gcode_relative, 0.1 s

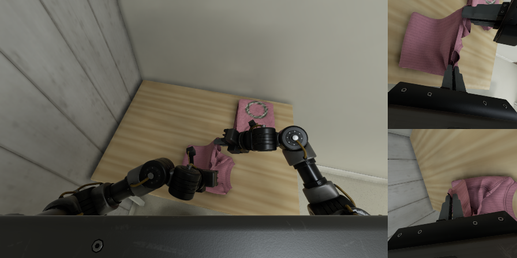R 470 -100 160, 33 61 -72, -16 -72 -68, 4. L 337 -58 161, 38 -40 -84, -21 -92 34, 4. Base. Head 0 58. Camera 118 -1 828, 53 0 -85, 0 -100 0

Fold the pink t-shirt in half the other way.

T1 G91 G1 X-2.1 Y-7.6 Z-7.5 A-0.2 B0.2 C0.0 S1.3
T2 G91 G1 X-1.5 Y-7.1 Z-7.4 A0.9 B0.3 C-0.1 S0.0
